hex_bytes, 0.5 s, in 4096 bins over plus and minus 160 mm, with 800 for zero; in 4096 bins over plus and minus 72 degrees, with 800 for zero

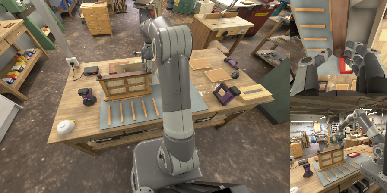R 22 548 691, 0 100 0, -16 0 99, 39, tips 0 -32 176, 30 30 178, 0 30 179, -30 29 178. Base. Head -11 53. Camera 847, 0 80 60, 100 0 0

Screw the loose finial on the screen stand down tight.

7EA8008017FF8051BABDB800800800800800800800800800800800800800800800800800
